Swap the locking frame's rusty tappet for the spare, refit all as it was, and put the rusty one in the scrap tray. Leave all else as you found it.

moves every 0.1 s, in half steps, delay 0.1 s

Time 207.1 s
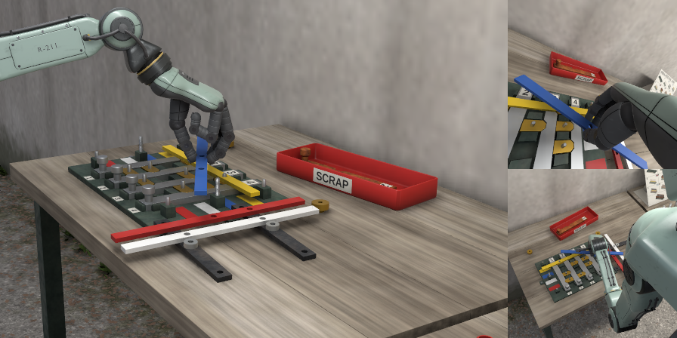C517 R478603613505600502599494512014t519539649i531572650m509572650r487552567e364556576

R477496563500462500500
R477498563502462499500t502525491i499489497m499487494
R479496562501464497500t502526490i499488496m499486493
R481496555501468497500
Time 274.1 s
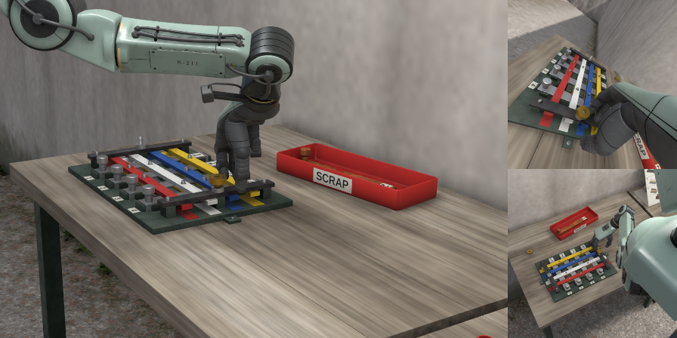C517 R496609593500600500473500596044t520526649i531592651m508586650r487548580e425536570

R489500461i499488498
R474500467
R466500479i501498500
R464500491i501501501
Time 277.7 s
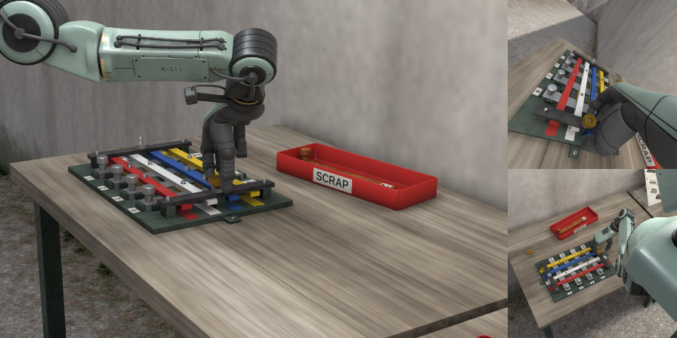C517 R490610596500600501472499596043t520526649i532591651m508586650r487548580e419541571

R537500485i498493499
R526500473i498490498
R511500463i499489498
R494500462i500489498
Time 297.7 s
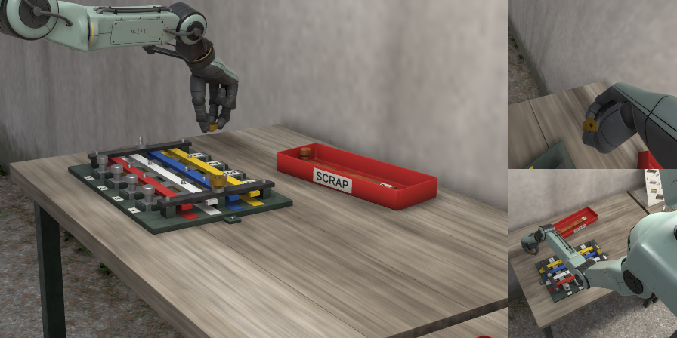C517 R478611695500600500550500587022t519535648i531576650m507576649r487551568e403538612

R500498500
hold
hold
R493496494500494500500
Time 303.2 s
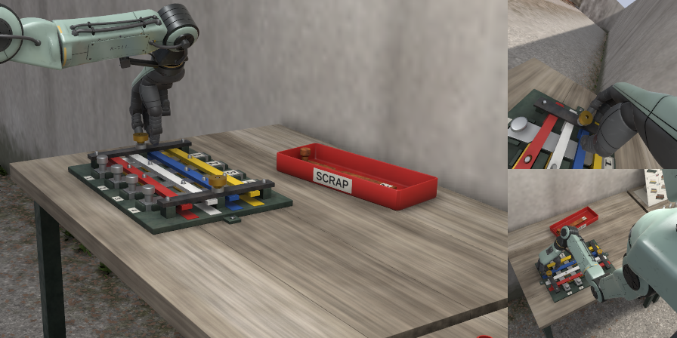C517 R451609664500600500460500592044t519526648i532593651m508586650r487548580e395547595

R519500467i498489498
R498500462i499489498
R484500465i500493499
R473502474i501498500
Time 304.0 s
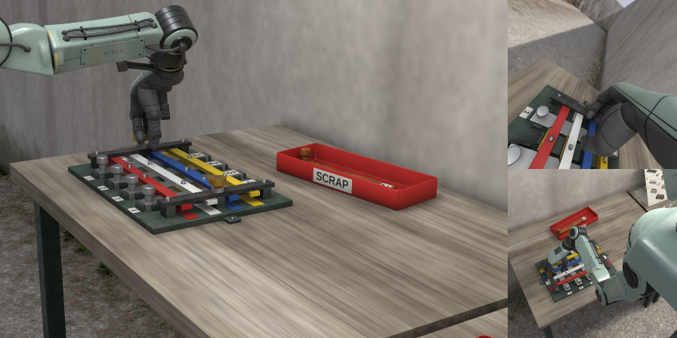C517 R448608654501600501461500592036t519527648i530583650m507581648r487548580e387551588

R457506504i500502500m502507502
R465506520m502510503
R478508532m502512504
R498506537m501514504
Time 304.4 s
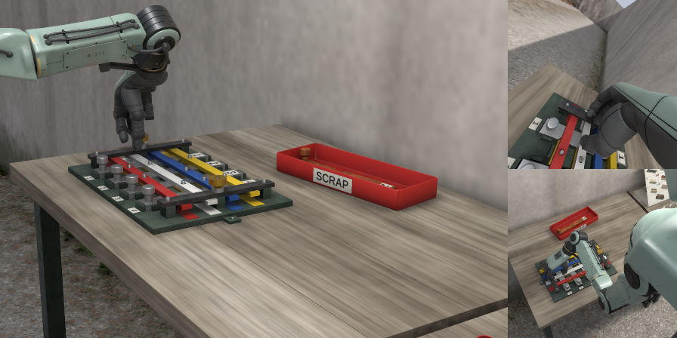C517 R440608655500600500460500592036t519527648i531585650m509577647r487548580e382552588

R516506541m501515505
R531506535m500510503
R539502523m499503501
R539498517m498499500
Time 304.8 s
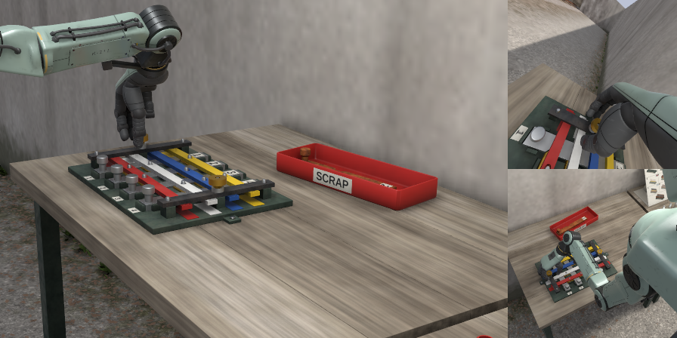C517 R443609662500600500460500592044t519527648i530586650m510594652r487548580e388550592

R536496514m498494498
R538498504m499492498
R539500491i499493499
R532500477i499490499
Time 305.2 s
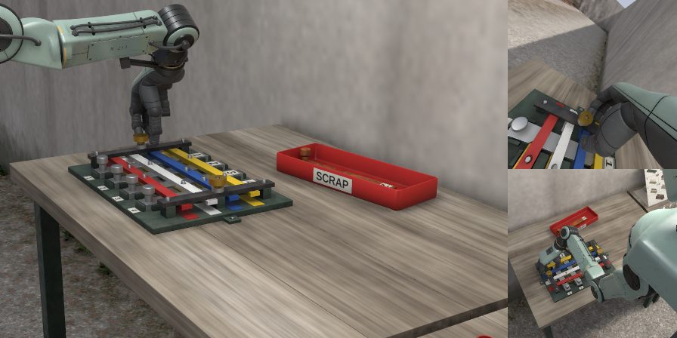C517 R451609664500600500460500592045t519526648i531593651m508588650r487548580e395547595

R519500467i499489499
R500500461i499488499
R483500464i500495499
R471502475
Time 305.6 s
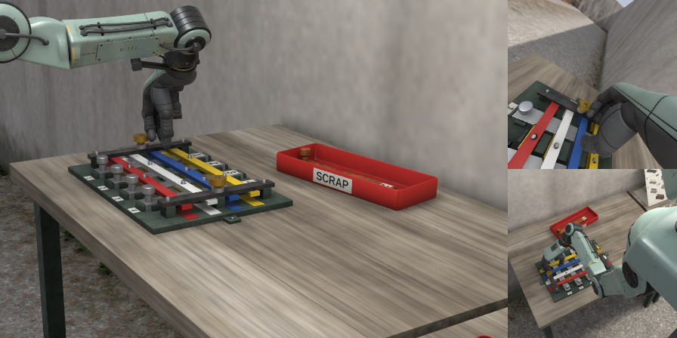C517 R454609657500600500461500592039t519526648i529582650m508586650r487548580e394548592

R468502485i501501500
R466502485i501503501
R464504484i501504501
R458506493i500504500
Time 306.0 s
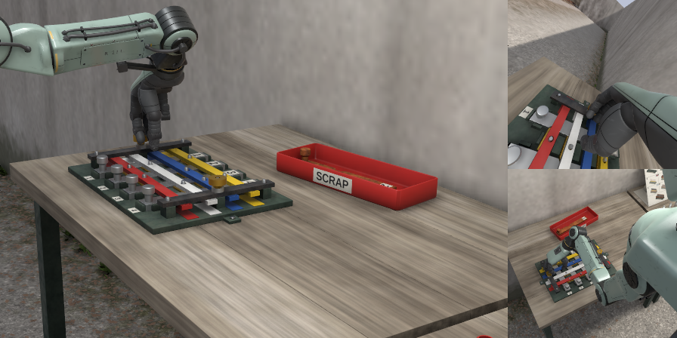C517 R448608653501600501461500592036t519527648i531582650m507581648r487548580e387551588

R457506506i500503500m502507502
R465508520m502510503
R478508532m501512503
R498506539m500514504
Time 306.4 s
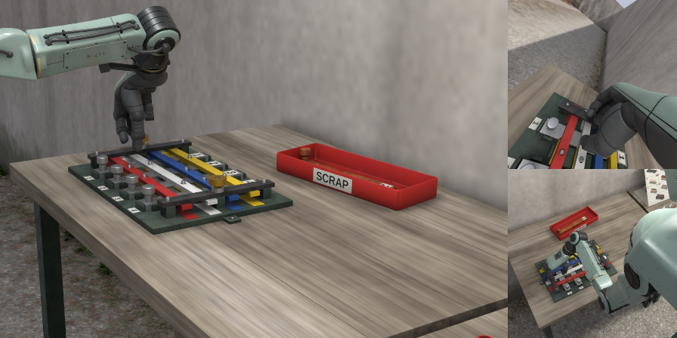C517 R440609654500600500460500592036t519527648i531585650m509578647r487548580e382552588

R516506541m500515504
R531504535m499509502
R539500523m498502500
R539498517m499498500
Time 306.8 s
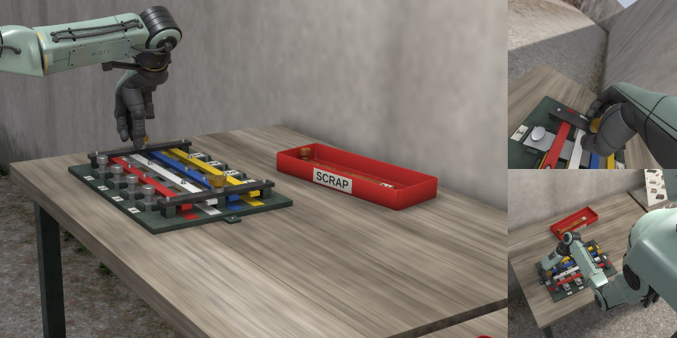C517 R443610662500600500460500592044t519527648i531585650m509594651r487548580e388550592

R536498514m499494499
R538498504i499495500m500493499
R540500493i498493499
R528500500i498491499m500497499
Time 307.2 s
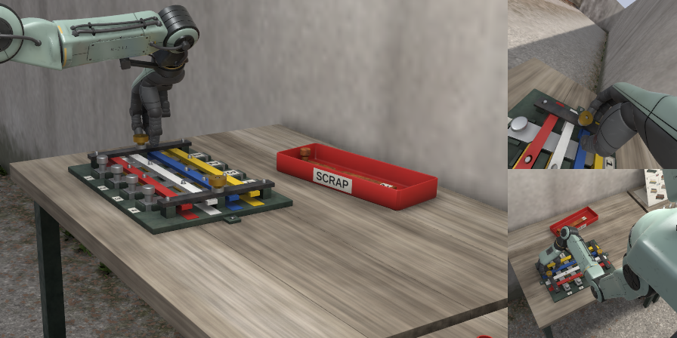C517 R451609664500600500460500592044t519526648i532592651m508588650r487548580e395546595

R507500512i499490498
R481498518i500493499
R463500515i501500500
R464502506i501503500
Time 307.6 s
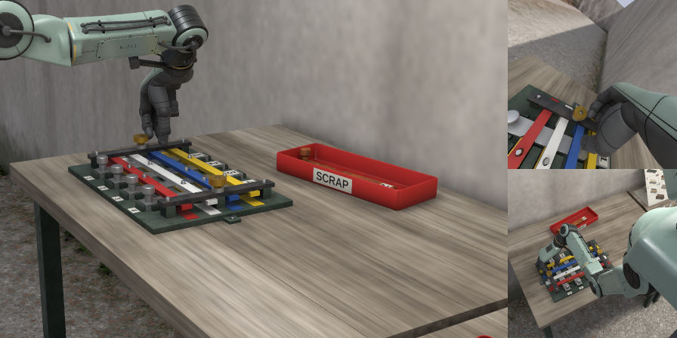C517 R451609666500600500460500592038t519526648i530582649m508586650r487548580e394547596

R473502498i501503500
R483502494
R484502493
R490502495
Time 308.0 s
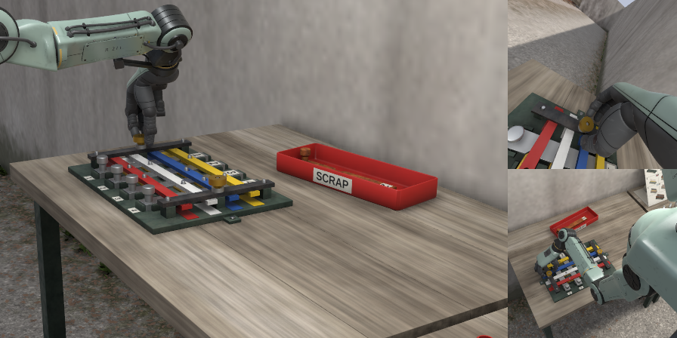C517 R445610666500600500460500592040t519527648i531585649m508586650r487548580e389549594

hold
hold
hold
hold
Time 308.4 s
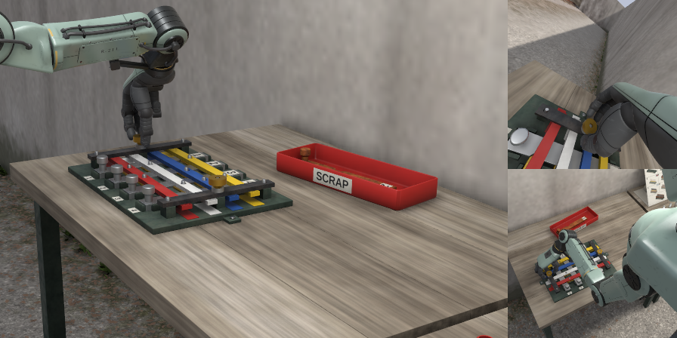C517 R444610666500600500460500592040t519527648i531585649m508586650r487548580e389549594

R504498488
R511496479
R522498489
R532500505i499499500m500499500
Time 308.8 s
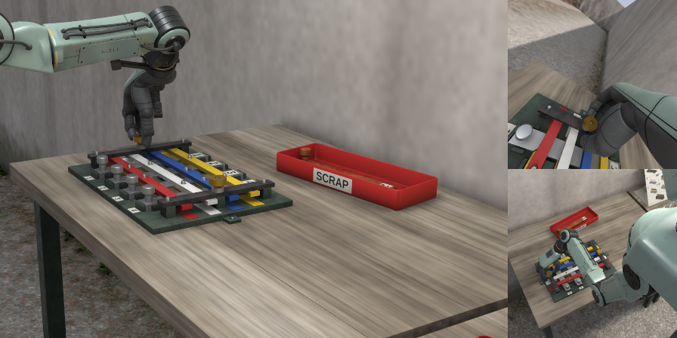C517 R445610663500600500460500592042t519527648i532588650m508587650r487548580e390549593

R539500502i498496500
R541500488500500500500i498493500
R531500475i498491499
R515500466i499488499
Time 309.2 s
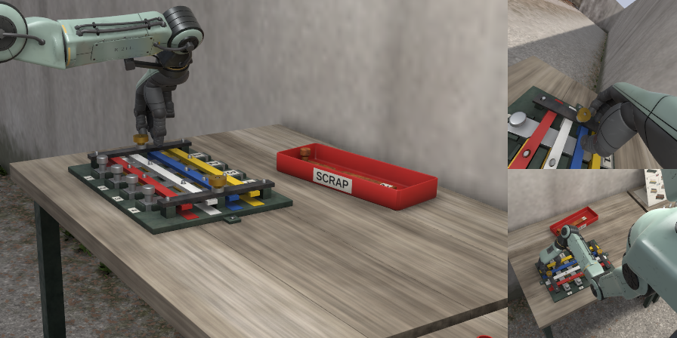C517 R453610663499600500460499592044t519527648i530593651m508586650r487548580e396546595

R496500463i500488498
R483500464i501493499
R470502473
R466502485i501501500
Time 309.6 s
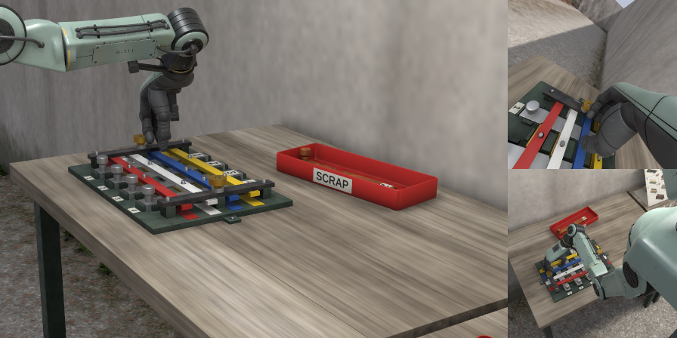C517 R453609656500600500460499592037t519526648i529580649m508586650r487548580e393548592

R467502487i501504501
R463504487i501505501
R459506495i500504501m502506502
R458506508m502509503
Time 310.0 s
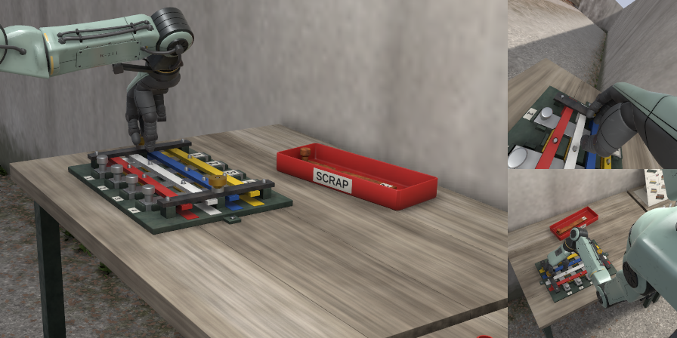C517 R446609653500600501461499592035t519527648i531584650m507578647r487548580e385551588

R466508522i500501500m502511504
R478508532m501513504
R485508532m501515504
R488506529m500513503
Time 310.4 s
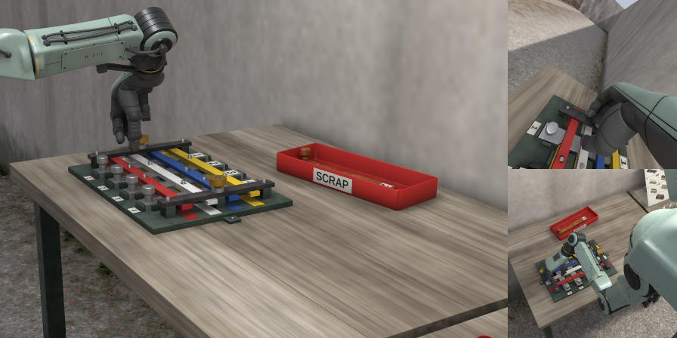C517 R439610657500600500460499592040t519527648i531585650m509586650r487548580e382552588

R502500532m499502500
R514498535m499495499
R521498526m499493498
R518502514
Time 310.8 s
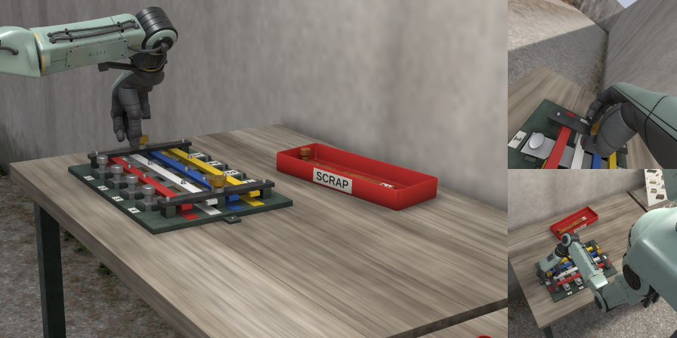C517 R440610664500600500460500592042t519527648i531585650m508589651r487548580e386550592

R519502510
R516502509
hold
hold
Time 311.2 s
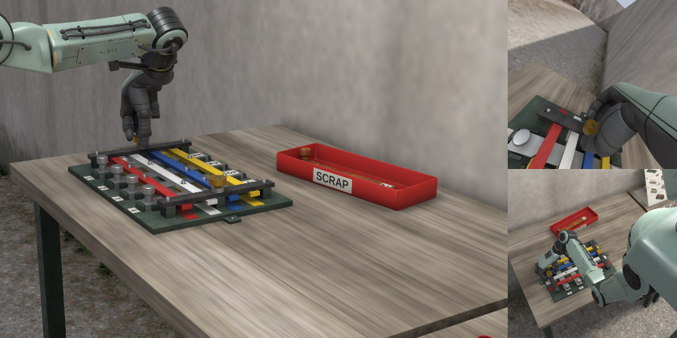C517 R444610666499600500460500592040t519526648i531585650m508586650r487548580e389549594

hold
R500500500
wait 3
R502498499499500498500i500498500m500499500
Rt500504500i500494500m500495500
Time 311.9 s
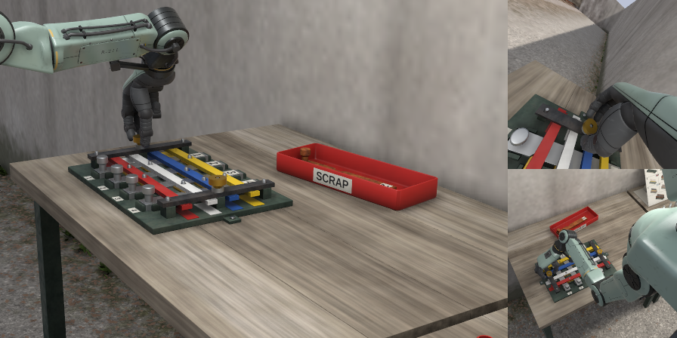C517 R444610666500600500460500592040t519526648i531585650m508586650r487548580e389549594

Rt500507500i500491500m500492500
Rt500510500i500490500m500490500
Rt500510500i500494500m500490500
Rt500498500i500500499m500495500
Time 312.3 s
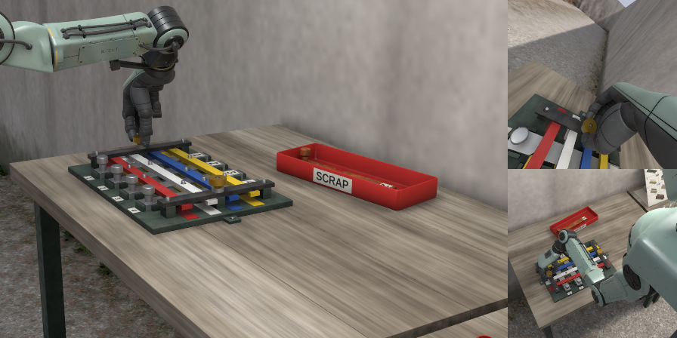C517 R444610666500600500460500592025t519533649i531577651m508577650r487548580e389549594

Rt500504499i499495499m500499499
Rt501514496i498490497m500495497r500500497
Rt502523493i498487496m500491495r500500496
Rt502518495i498490497m500493497
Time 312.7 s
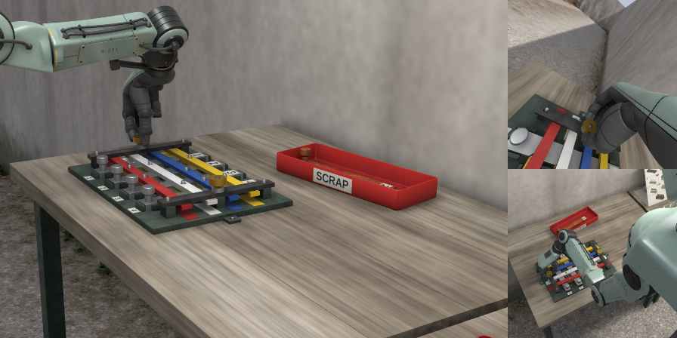C517 R444610666500600500460500592024t519533649i531576650m508576650r487549579e389549594

Rr500500497
Ri498489497r500500497
Rt502518495m499493497r500500497
Rt502519495r500501497
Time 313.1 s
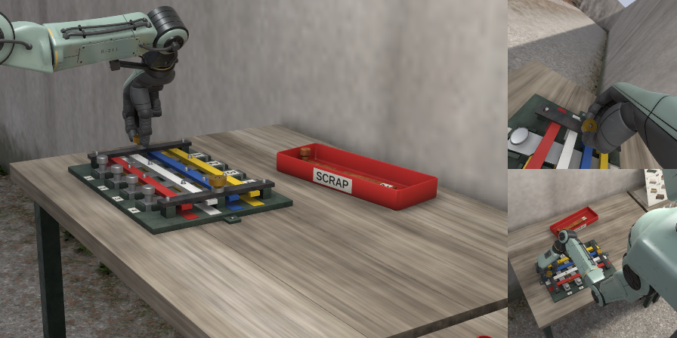C517 R444610666500600500460500592023t519534648i531576650m508575649r487549574e389549594

Rr500501497
R500500500500502500500t502520494i498488496m500492497r500501497
R500500500500518500500r500501497
R500500500500536500500t502521494
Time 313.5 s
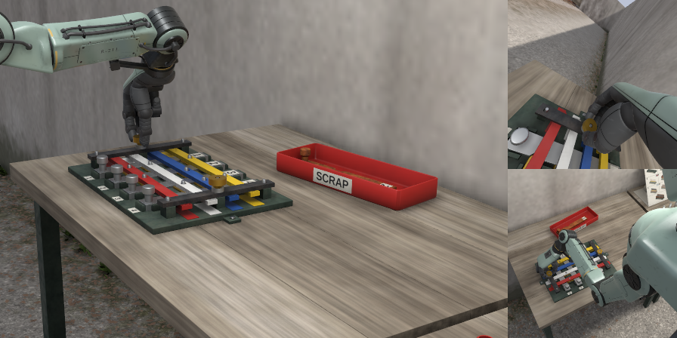C517 R444610666500600500461500592022t519534648i531576650m508575649r487550570e388549594

R500500500500554500500m500491496r500501498
R500500500500566500500t504523493i498487496m500490496r500501499
R500500500501568497500
R502500499501564497500t506524492
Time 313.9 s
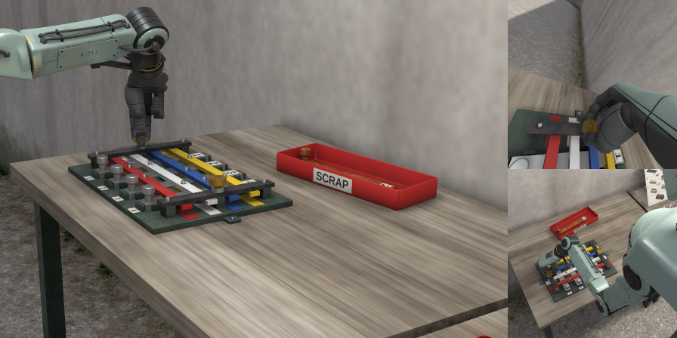C517 R444610666499600499505501600022t517534648i531575650m508576649r487551567e375554586

R502500499501562497500
R502500499500560500500
R501500502500556500500
R503500501499554498500t508523493m499488495
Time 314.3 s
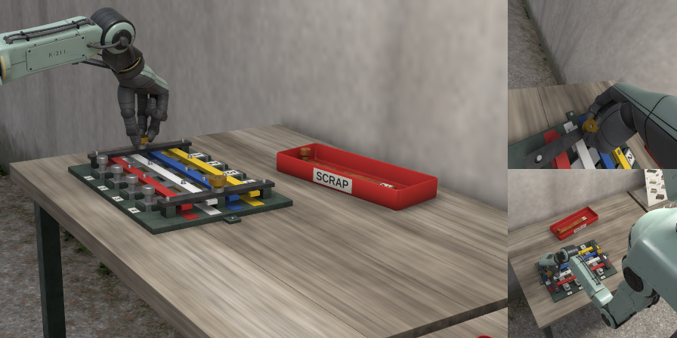C517 R444610666499600500549501587022t515535648i531575650m509576650r487551567e367556582

R502500499499554498500
R502500499500554500500t511524493
R502500499500554500500
R502500499500554500500
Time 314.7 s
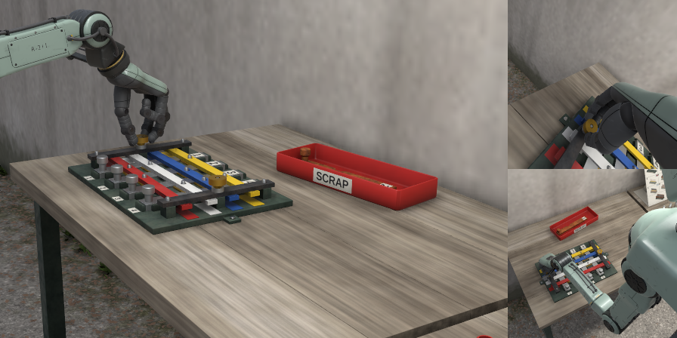C517 R444610666500600500579500561022t514534648i531574650m509577650r487551567e364556581

R502500499500556500500t514525493m498487495
R501500497500558500500
R500500500500562500500t516525492m499489495
R499500503498566501500
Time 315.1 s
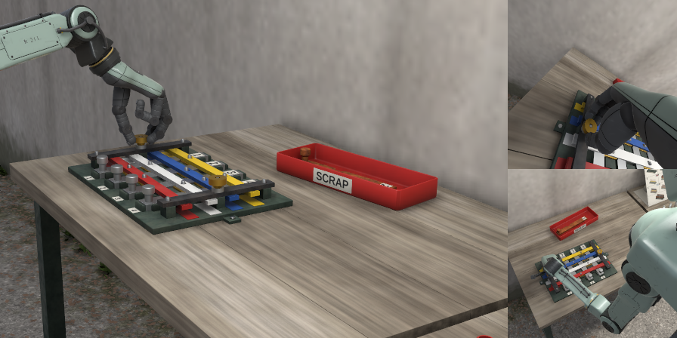C517 R444610665500600501597500523020t512535648i532575650m507574649r487551567e365555585

R500500504498568501500t517525493i497486496m500493497
R500500504498572501500
R500500506500568500500
R502500506498558501500t518524492i496486495m500492497
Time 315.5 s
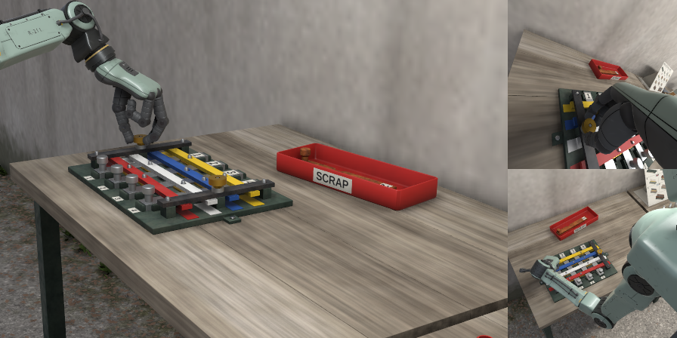C517 R444610665500600500598500479020t513535648i532575650m507574648r487551567e369554594

R502500506499542503500
R501500502499522503500
hold
hold
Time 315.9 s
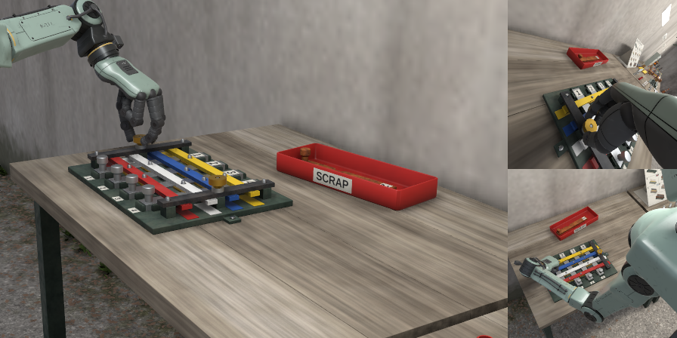C517 R444610666501600500587499450021t525535648i531574650m507576649r487551567e373551602

Rt503523492m500489495
hold
hold
R499500498500516500500t502523493m500489496
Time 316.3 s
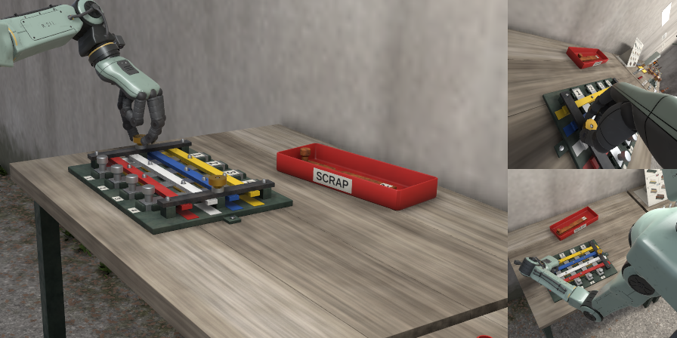C517 R444610666500600500587500450021t525535648i531574650m507575649r487551567e373551603

R499500498500534500500
R499500498500544500500
R499500498500544500500
R499500496498530501500t504524492i498488496
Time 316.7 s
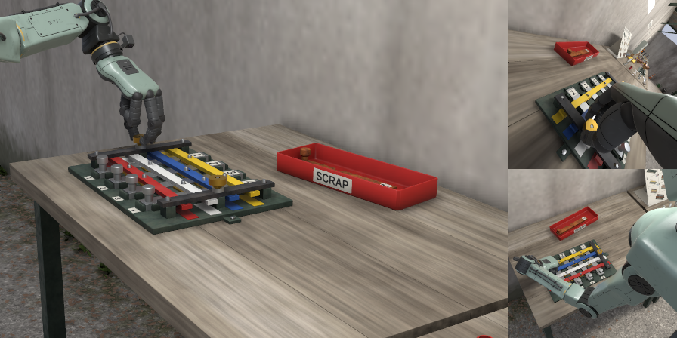C517 R444610666501600500572500431022t522534648i530573650m507577650r487551567e377547610

hold
R494500496
Rt500522493i499491497m500487495
R499498498500500500500
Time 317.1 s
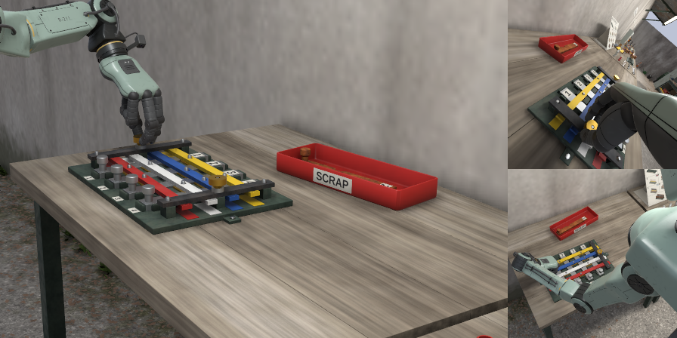C517 R445610666501600500566499425019t525536648i531572649m507577650r487551567e378546612

Rt499522493
hold
hold
R499500498t498522492i498492497
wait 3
Rt497522493
R497498499500496500500t498513497i499496499m500492498
R494500496501490502500t500501500i500499500m500499500
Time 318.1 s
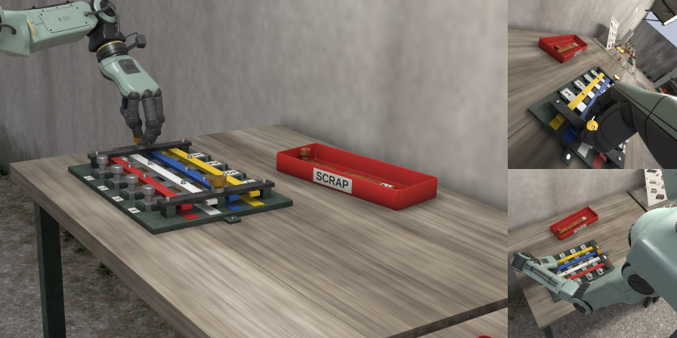C517 R445610666501600499566499425020t523535648i531571649m508577650r487551567e378546612

R493500494501484502500t501500500i500501500m500501500
R494500496500482500500t500500499
R495502498500484500500t498500499i500500499
Rt498499500i500500499m500501500
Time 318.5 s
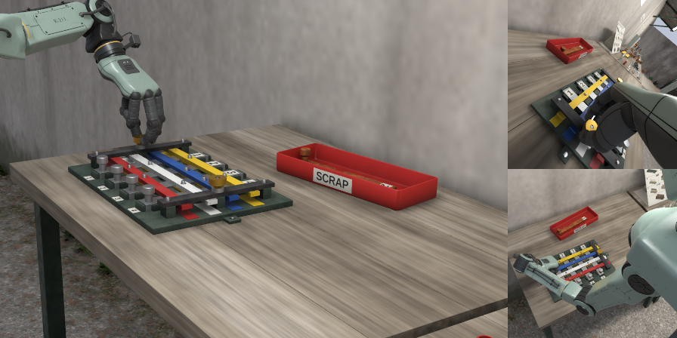C517 R444610666501600500574499432024t525533648i531574650m508578650r487551567e376548608

Rt498496500i499503499m500505499
R499500498t496492500i500511500m500508499r500498505
Rt496492500i499513500m500506500r500497508
Rt497497501i500508501r500497508
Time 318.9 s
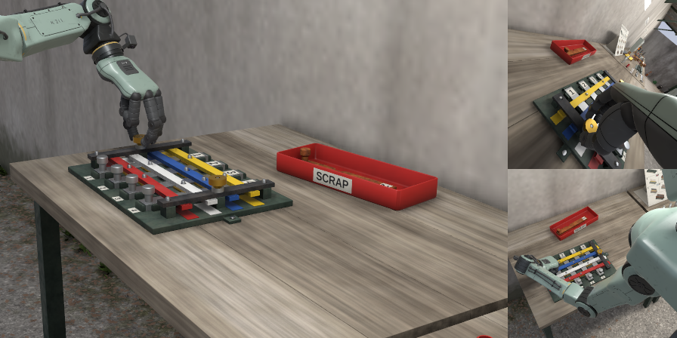C517 R444610666500600500575500434037t522527648i531582649m508585649r487550570e376548608

Ri500501501r500499506
Rt499502500r500500504
Rr500501503
R500494500
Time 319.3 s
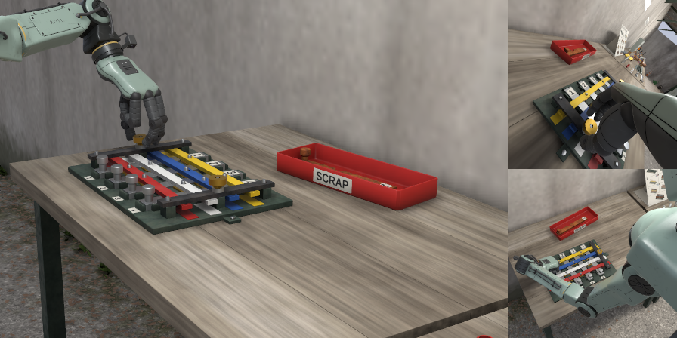C517 R444610666500600500575500434041t520526649i531586650m508586650r487548578e376548608

R500480500
R497470499500498500500t500497500i500503499m500503500
R494470496500492500500t500493500i500507499m500506500
R490470491500486500500t500490500i500509500m500509500
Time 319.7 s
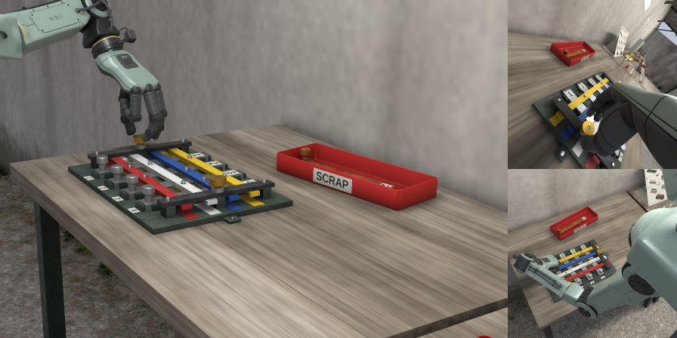C517 R444606666500600500576500434041t519526649i531586650m508587650r487549580e376549607

R486468486500478500500t500489500i500510500m500510500
R482462481498470501500t500489500i500510500m500511500
R479458478498466501500t500489500i500511500m500511500
R479454478500466500500t500489500i500511500m500511500
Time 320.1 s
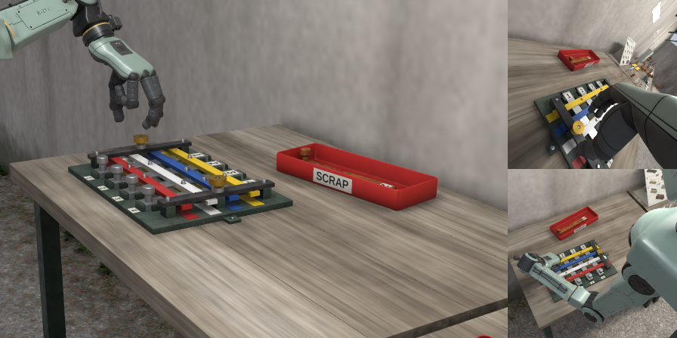C517 R440598662500600499587500451070t519512649i531601650m508601650r487549580e370553598

R479454478500466500500t500489500i500511500m500510500
R479456478500466500500t500489500i500510500m500510500
R479460480500468500500t500489500i500510500m500511500
R484466482500474500500t500490499i500510500m500511500
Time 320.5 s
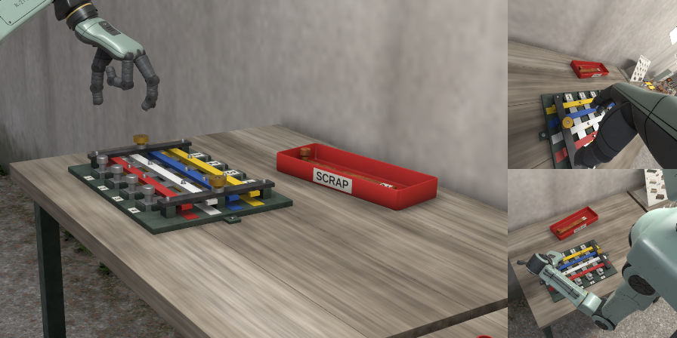C517 R436587657501600500597499475099t519497649i531615650m508615650r487549580e364555588

R489476489500480500500t500492499i499508500m500509500
R493488494501488502500
hold
R500500500
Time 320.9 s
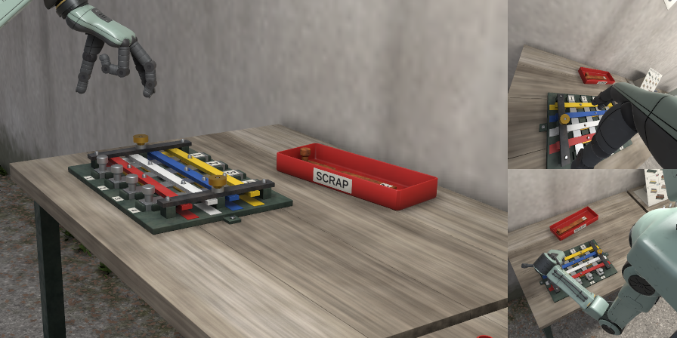C517 R433583655500600500599500488115t519487648i530624650m508625650r487549580e363556584

hold
hold
hold
hold
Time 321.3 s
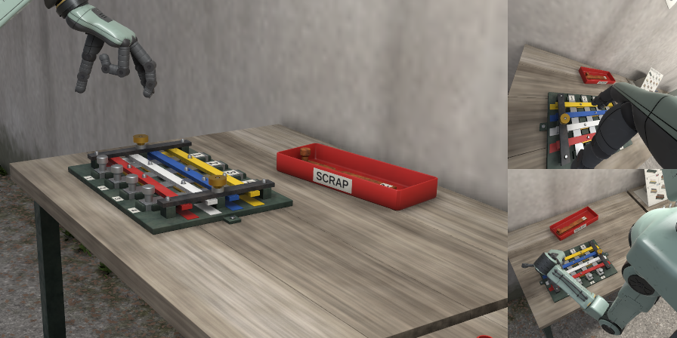C517 R433583655500600500599500488115t519487647i530624650m508626650r487549580e363556584

hold
hold
hold
hold
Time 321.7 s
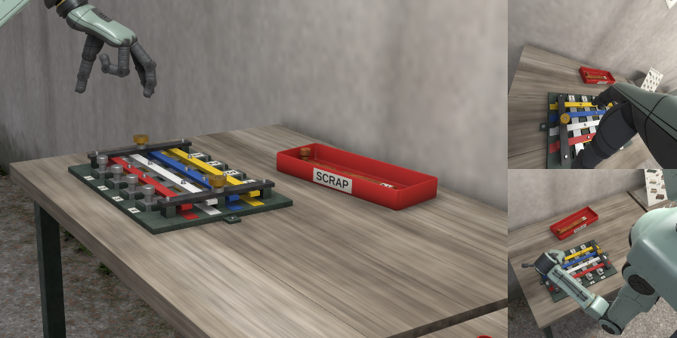C517 R433583655500600500599500488115t519487647i530624650m508626650r487549580e363556584

hold
hold
hold
hold
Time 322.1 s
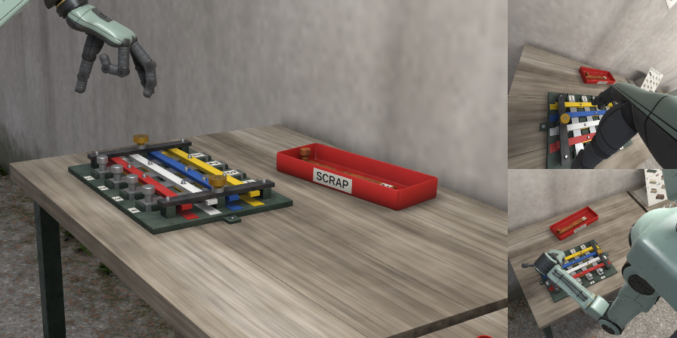C517 R433583655500600500599500488115t519487647i530624650m508626650r487549580e363556584

done
